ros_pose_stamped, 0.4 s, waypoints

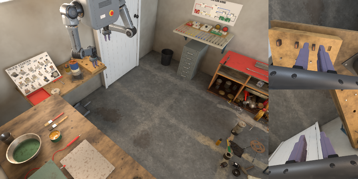R 250 -264 276, 0 0 -100, 34 94 0, 35. L 196 10 78, 0 0 -100, 4 100 0, 24. Base. Camera -1151 902 1266, 45 -54 -72, -76 -65 1
right_pose: {position: {x: 0.2502, y: -0.2644, z: 0.2764}, orientation: {x: 0.173, y: 0.985, z: 0.000, w: 0.002}}
right_gripper: {position: 0.0345}
left_pose: {position: {x: 0.1960, y: 0.0100, z: 0.0780}, orientation: {x: -0.022, y: -1.000, z: -0.002, w: 0.001}}
left_gripper: {position: 0.0238}
base: {forward: 0.0000, left: 0.0000, turn_left: 0.000}

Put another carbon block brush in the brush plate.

left_pose: {position: {x: 0.1964, y: 0.0124, z: 0.0538}, orientation: {x: -0.005, y: -1.000, z: 0.000, w: 0.000}}
base: {forward: 0.0001, left: 0.0002, turn_left: 0.000}
